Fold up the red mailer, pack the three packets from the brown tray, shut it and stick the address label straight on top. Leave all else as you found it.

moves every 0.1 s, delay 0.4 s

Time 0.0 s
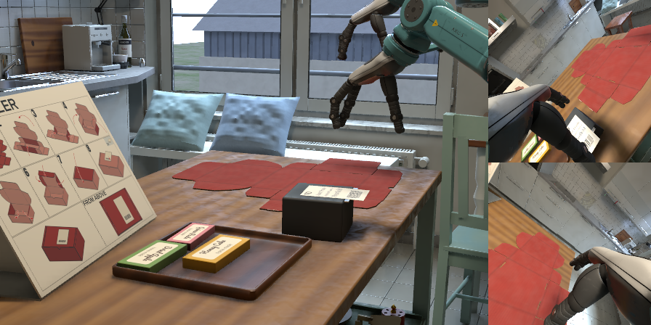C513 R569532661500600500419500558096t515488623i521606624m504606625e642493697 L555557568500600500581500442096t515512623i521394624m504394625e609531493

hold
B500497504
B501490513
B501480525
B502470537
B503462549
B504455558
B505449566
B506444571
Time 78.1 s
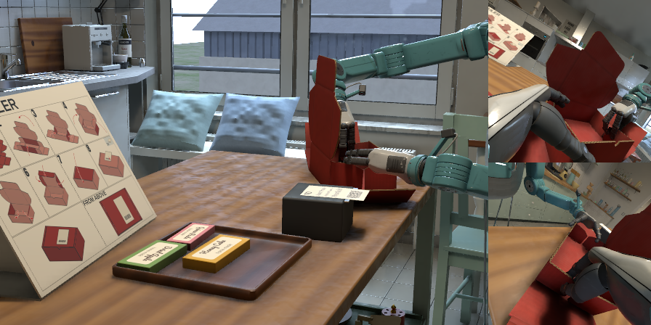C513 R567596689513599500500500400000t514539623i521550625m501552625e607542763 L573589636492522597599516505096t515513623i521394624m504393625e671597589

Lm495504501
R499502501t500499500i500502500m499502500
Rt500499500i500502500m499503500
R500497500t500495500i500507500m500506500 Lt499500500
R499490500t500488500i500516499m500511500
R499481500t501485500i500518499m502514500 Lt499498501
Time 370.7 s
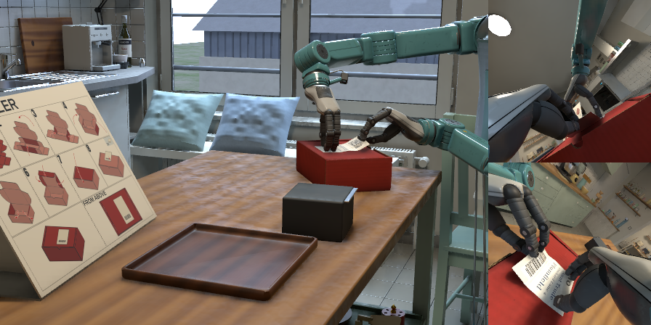C513 R549584662500600500516500401043t515517625i521576625m504575625e592532735 L572581666414547480542587524000t515460624i521450625m504448625e652590614

Rt500503499 L498498500t501500500i500501500m500501500
L498497500t500501500i500499500m500499500
Rt500503500m500502502 L498497499t500502500i500498500m500498500
L497498499t500502500i500497500m500497500
L497498499t500503500i500497500m500497500
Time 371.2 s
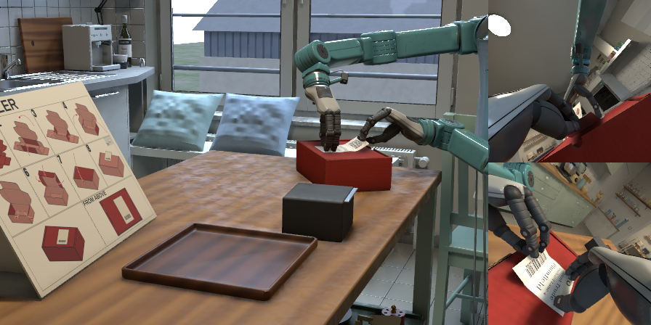C513 R550584662500600500516500401043t515517625i521576625m504575625e592532735 L571581666414547480542587524000t515461624i521450625m504447625e652590614

L498498500t500510500i500489500m500490500
L499498500t500515500i500486501m500488500
Rt499504500 L503498501t501515500
L508499502t502511499i500494500
L513500504t502506499
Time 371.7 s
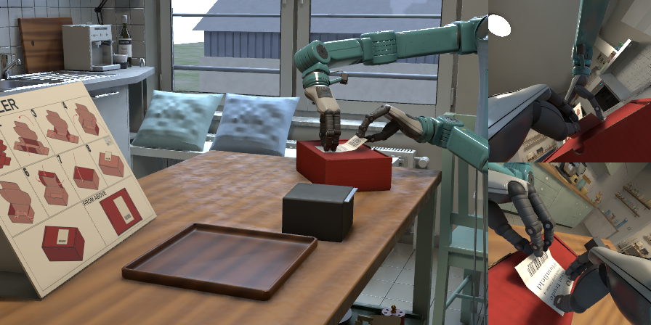C513 R549584662500600499516499401043t515517624i521576625m504575625e592532736 L571579665414547480542587524004t515464624i521447625m504444625e652589614

L515499504t501500500i500499500
Rm499503501 L511500502t500494501i500499500
L510501501500499500500t499493501
L511501502e503502500
L510500502
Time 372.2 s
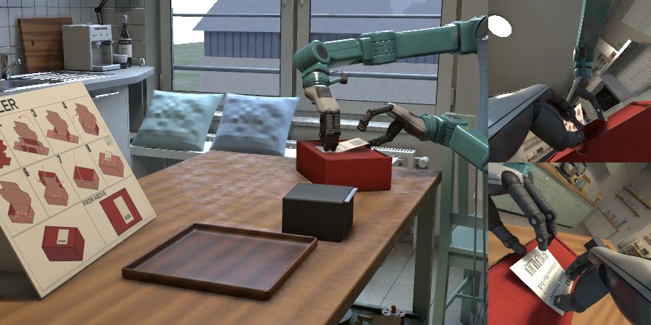C513 R549584662499600499516499401043t515518625i521576625m504576625e592532736 L575578666414547480542587524034t516481623i521433625m504433625e654590614

Rt499503499 L505500501
hold
hold
Rm500502502
R499508501 L500500498500501500500t500503500i500497500m500496500
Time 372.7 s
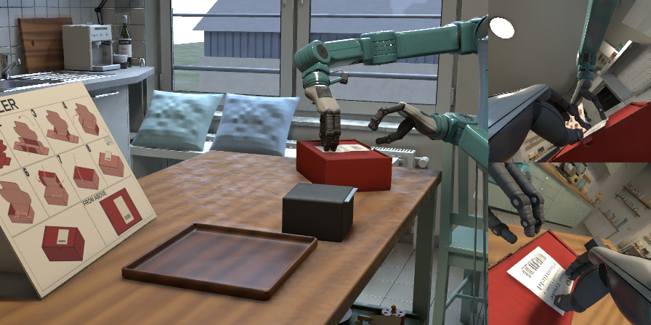C513 R549584662500600500516500401043t515518625i521576625m504576625e592532736 L581578667414547479542587524027t515475624i521432625m504433625e656591614

R499504501 L503498490498507499500t500508500i500491500m500491500
R499500501 L507496481495512497500t500513500i500486500m500486500
R500496500t500500501 L509494476494515497500t500516500i500484500m500484500
R502493501t501498501 L509494476494516498500t500518500i500483500m500483500
R511496503m500500499 L508493473495516498500t500514500i500487500m500487500e511472441
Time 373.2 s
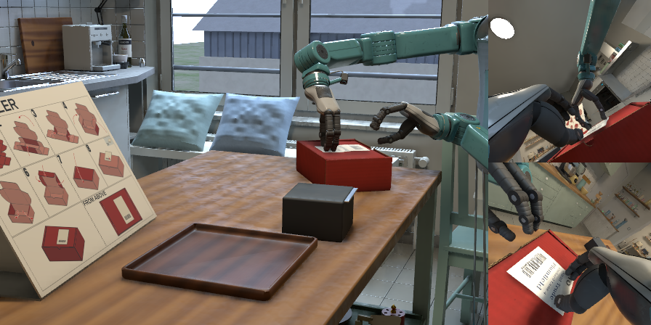C513 R549584662500600499516499401041t514520624i521576625m504576625e592532736 L582578666414547482543587521034t515478624i521429625m504428625e656591611

R520502505t501498500m500498499 L507492468496516497500i500493500m500493500e513463438
R517509504m500498499 L504492463498517497500e519454437
R508512501 L502492459499517497500e526446439
R502509500 L501491457499516497500
R501506501 L500491456500516497500
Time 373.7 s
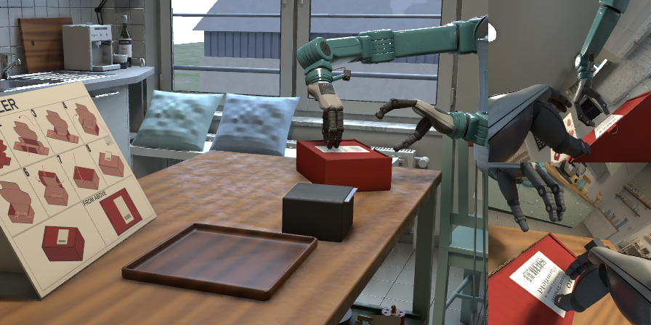C513 R554582663500600500516500401043t515519625i521576625m504577626e591531741 L586574653414551502551586499079t515500625i521406625m504406625e662579581

R501499501t500501500 L500491457500517497500
R503493501m501501500 L500492460499516496500
R512493503m501501500e499493512 L501496474499510497500
R521500505e500495518
R517509505 L500501500
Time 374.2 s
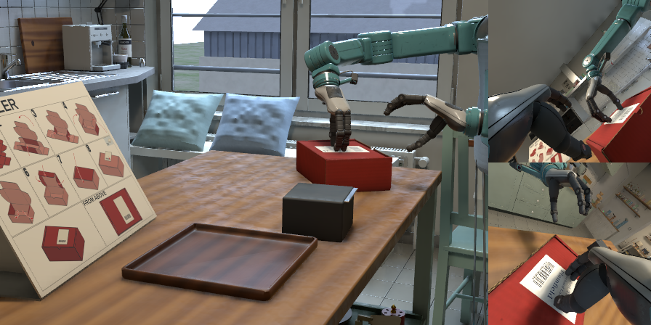C513 R556584663500600500515500401043t515517624i521576625m504575625e591532743 L586570632421555527552584482080t515501625i521406625m504406625e678549555

R507512502
R501509499m499500500
R500505500
R500499501
R502492501
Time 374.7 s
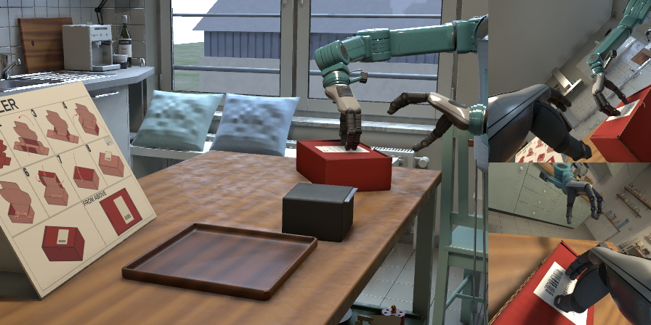C513 R562584665500600500515500401043t515517624i521576625m505575625e591531749 L587568625425557533552582477080t515501625i521406625m504406625e683542553

R512493503m500501501
R521499504
R517508504
R507512502m500499499
R502510500
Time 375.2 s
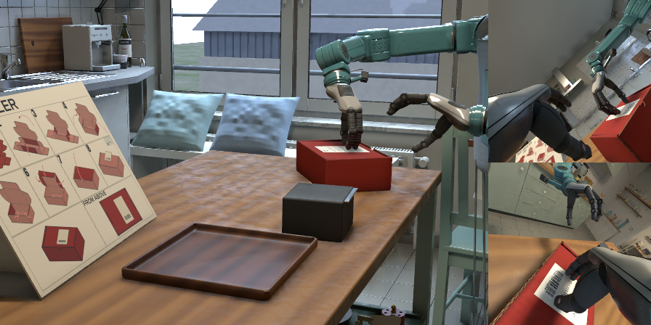C513 R564582665500600500516500401043t515518624i521576625m504576625e591530751 L587569625425557533552582477080t515501625i521406625m504406625e683542553

hold
hold
Rm501500501
Rt501501500i501500500
hold
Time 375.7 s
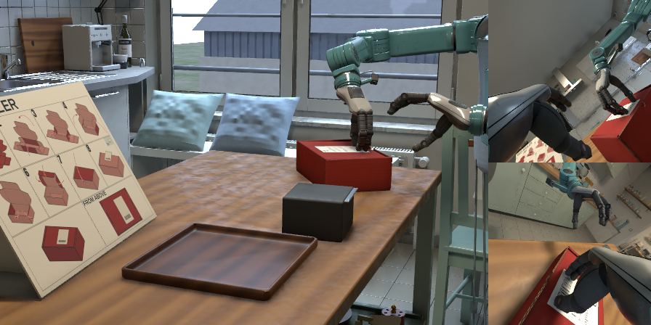C513 R569585666500600500515500401043t514517624i521576625m504575625e592531754 L587569625425557533552582477080t515501625i521406625m504406625e683542553

R500504501t501497500i500503500m500504501
R499492503t501491500i500509500m500512501e499492502
R496479507500501500500t502483500i500514500m500520500
R490473519499503500500t500482500i500516500m500520499
R485477533497506500500t500483500i500517500m500516499
R481482542496508500500i500509501m500509500
R481485544496508499500i500506499e510496537
R481487544497508499500t500499500e512495535
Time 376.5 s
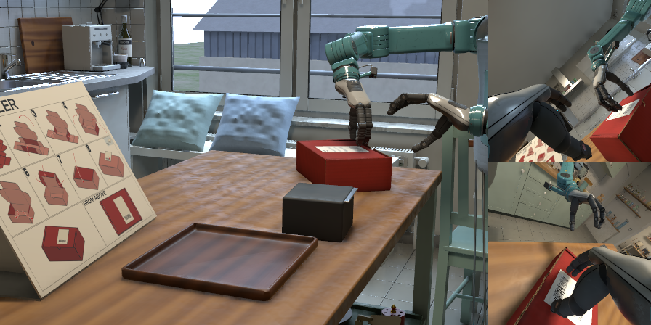C513 R567578669500600499514500401075t516502625i521590625m504594625e592527757 L587569625425557533552582477080t515501625i521406625m504406625e683542552

R480487544497509500500e513497533
R480487545496509500500i500503499e514499531
R481487545496508499500e515499529
R480486545496508500500e514498525
R481487541497508500500
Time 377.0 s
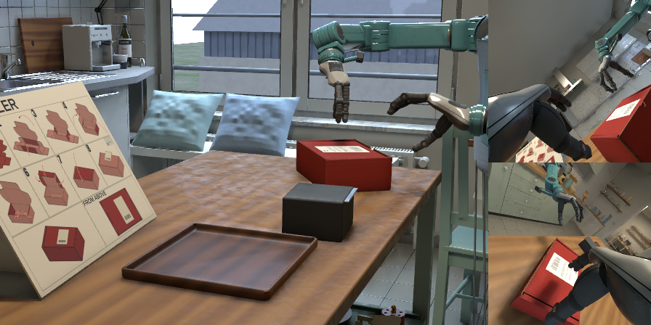C513 R557569692499600493498493400094t515492624i521598626m504603625e598525777 L587569625425557533552582477080t515501625i521406625m504406626e683542553

R489492526498506500500
R496498510
hold
hold
hold
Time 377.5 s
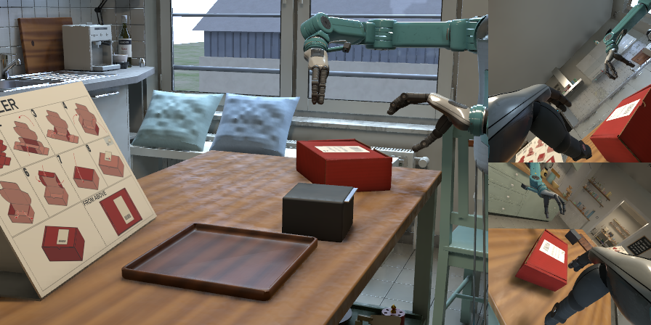C513 R549563713498599486484486402094t515492624i521599626m504603625e605525789 L587569625425557533552582477080t515501625i521406625m504406625e683542553

L500500500
hold
hold
hold
hold
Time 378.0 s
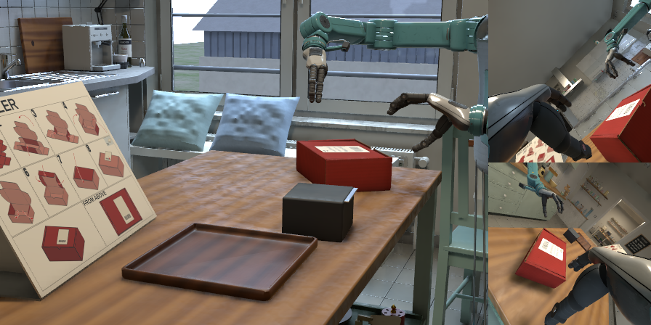C513 R549563713498599486484486402094t515492624i521599626m504603625e605525789 L587569625425557533552582477080t515501625i521406625m504406625e683542553

hold
hold
hold
hold
hold
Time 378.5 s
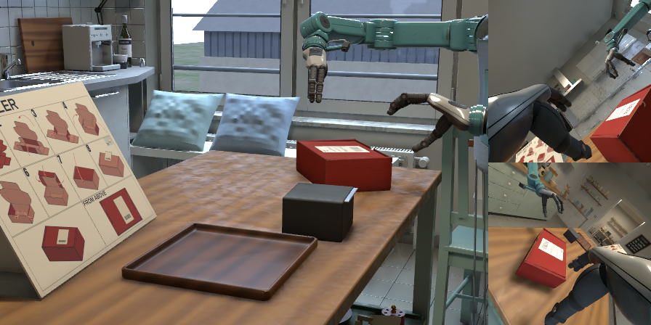C513 R549563713498599486484486402094t515492624i521599626m504603625e605525789 L587569625425557533552582477080t515501625i521406625m504406625e683542553

done
